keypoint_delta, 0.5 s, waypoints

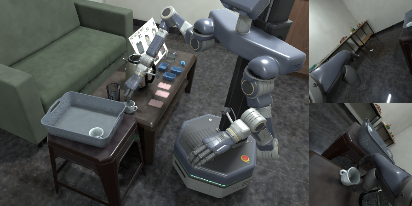R -108 970 1204, -24 97 -7, -47 -17 -86, 73, tips 15 2 124, 24 91 125, 6 91 125, -10 40 66, -21 39 60. L 199 776 609, -37 91 -17, 83 41 38, 96, tips 15 12 123, 21 -106 124, 4 -106 125, -13 -107 122, -28 -104 102. Base. Camera 1477, 2 64 77, 100 -3 0

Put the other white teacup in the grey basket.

R488552496502501506497499496t500497500i500503500m500502500r500500500l500500500 L500500500500500500500500500 B500500500
